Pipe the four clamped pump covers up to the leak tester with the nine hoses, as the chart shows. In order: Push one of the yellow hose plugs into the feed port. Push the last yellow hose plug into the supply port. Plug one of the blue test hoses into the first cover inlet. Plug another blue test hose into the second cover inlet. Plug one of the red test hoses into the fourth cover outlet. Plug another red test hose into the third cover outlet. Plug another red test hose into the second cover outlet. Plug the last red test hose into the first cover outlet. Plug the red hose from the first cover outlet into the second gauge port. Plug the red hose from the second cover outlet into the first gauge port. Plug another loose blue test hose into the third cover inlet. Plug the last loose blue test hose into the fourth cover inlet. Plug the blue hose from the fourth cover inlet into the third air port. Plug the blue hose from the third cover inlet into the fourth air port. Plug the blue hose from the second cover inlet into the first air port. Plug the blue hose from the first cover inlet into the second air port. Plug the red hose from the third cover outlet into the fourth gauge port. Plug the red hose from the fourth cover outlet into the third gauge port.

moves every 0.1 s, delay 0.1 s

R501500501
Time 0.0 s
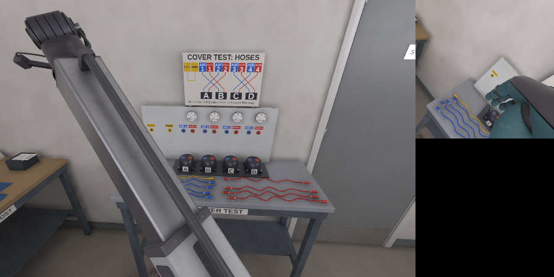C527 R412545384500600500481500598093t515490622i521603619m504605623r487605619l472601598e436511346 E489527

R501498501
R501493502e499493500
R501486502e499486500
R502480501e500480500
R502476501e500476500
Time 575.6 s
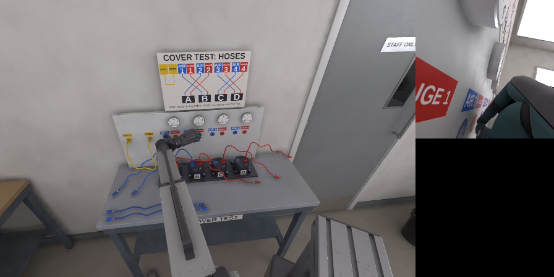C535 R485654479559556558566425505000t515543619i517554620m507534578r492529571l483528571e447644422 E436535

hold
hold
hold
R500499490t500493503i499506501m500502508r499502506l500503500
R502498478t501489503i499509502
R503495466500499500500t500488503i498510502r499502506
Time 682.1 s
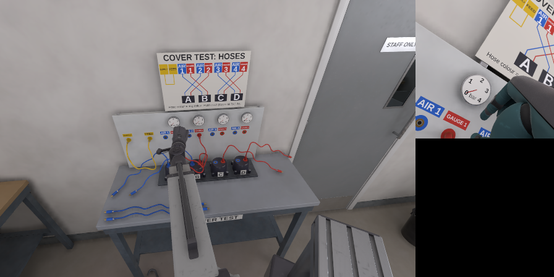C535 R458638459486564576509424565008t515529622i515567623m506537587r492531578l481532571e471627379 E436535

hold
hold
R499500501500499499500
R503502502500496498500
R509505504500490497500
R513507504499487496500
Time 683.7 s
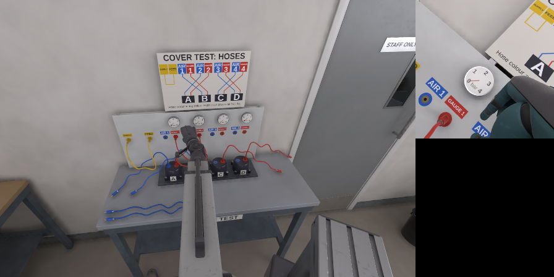C535 R466641462479567572475426562008t515529622i515567623m506537587r492531578l481532571e489627385 E436535

R508507499504485469500
R506508497503485469500
R505504496503484470500
R504500495503484470500
R503498491503484470500
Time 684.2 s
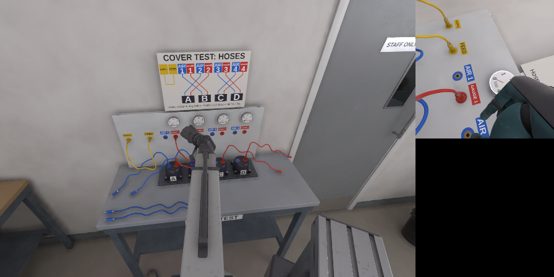C535 R472644461498568574420455539008t515529622i515567623m506537587r492531578l481532571e496621390 E436535

R502496488502483470500
R501495483501483471500
R501494478501483471500
R501494472501483471500
R501494468500482471500
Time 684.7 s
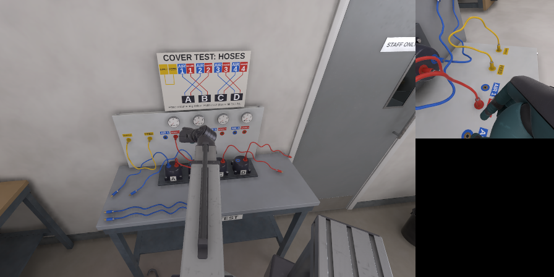C535 R474642454510563577401499513008t515529622i515567623m506537587r492531578l481532571e496610389 E436535

R502496464499482470500
R503500463497483471500
R501513462493482472500
R499528463490482473500
R498543466486483476500
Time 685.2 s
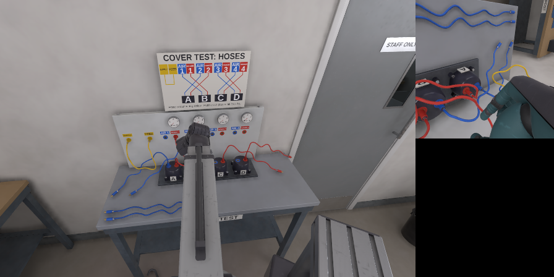C535 R476644433515559579419553476008t515529622i515567623m506537587r492531578l481532571e491602379 E436535

R496553469484484478500
R496557473482484479500
R497556474480484479500
R499547473480483479500
R500538471481482479500
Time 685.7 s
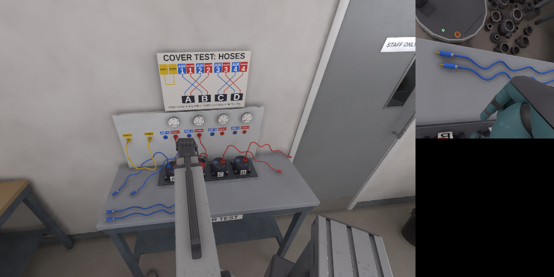C535 R475669419519572567453566442008t515529622i515567623m506537587r492531578l481532571e480615379 E436535

R501528471482483480500
R502521473483484481500
R502518476483484481500
R501517480483485481500
R499517487482486481500
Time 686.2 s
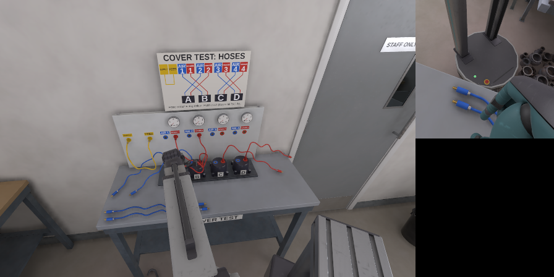C535 R478685402530582548503550413008t515529622i515567623m506537587r492531578l481532571e467628379 E436535

R498517493481487481500
R497517497482488482500
R497515500484490483500
R497512501487492486500
R498509501490495490500
